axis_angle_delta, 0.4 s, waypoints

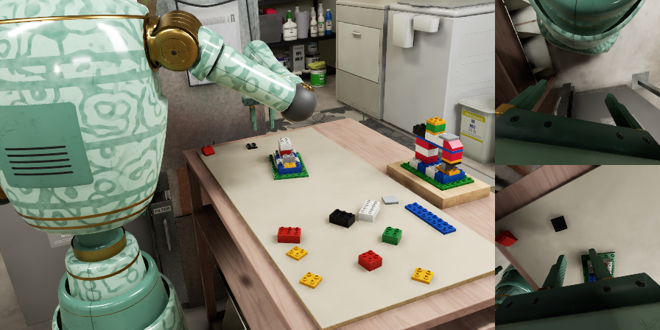R 418 -389 852, -1 0 -100, 24 -97 0, 43. L 244 32 662, 0 0 -100, 0 100 0, 110. Base. Camera -903 -473 1321, 91 10 -41, 7 -99 -8

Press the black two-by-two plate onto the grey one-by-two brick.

right position: 5.3 4.7 -4.3; rotation: 0.04 -0.14 0.99 4.2
left position: 0.0 0.0 0.0
base: 0.0 0.0 0.0
